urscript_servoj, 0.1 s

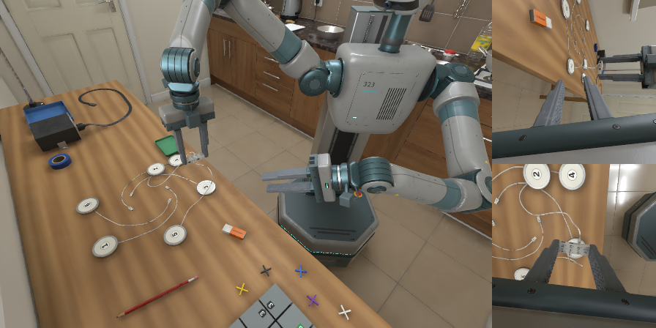R joints -3 132 -18 102 131 -65 -39, 433 -608 113, 0 -1 -100, -58 81 0, 54. L joints 69 -5 -70 87 88 -41 70, 498 -389 88, -15 -93 -33, -2 -33 94, 35. Torso joints 523. Camera 974 -422 574, -75 -5 -66, -8 100 1
servoj([-0.0556, 2.3083, -0.3190, 1.7861, 2.2791, -1.1322, -0.6745]) # right
rq_move(147) # right
servoj([1.2061, -0.0891, -1.2199, 1.5166, 1.5321, -0.7210, 1.2256]) # left
rq_move(185) # left
set_torso([0.523])

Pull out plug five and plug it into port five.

servoj([-0.0293, 2.3293, -0.3278, 1.8729, 2.2785, -1.1041, -0.2972]) # right
rq_move(167) # right
servoj([1.0637, -0.1859, -1.2046, 1.4507, 1.6036, -0.5375, 0.9991]) # left
